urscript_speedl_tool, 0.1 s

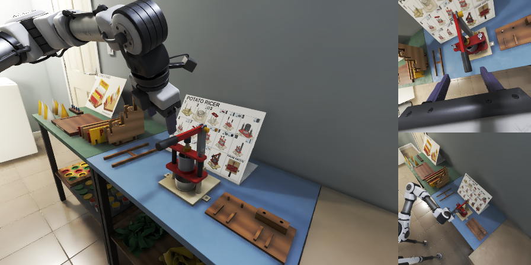R -86 157 446, 3 85 52, 73 34 -60, 70. Base. Camera 456, 2 38 92, 100 -6 0

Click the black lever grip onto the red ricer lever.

halt
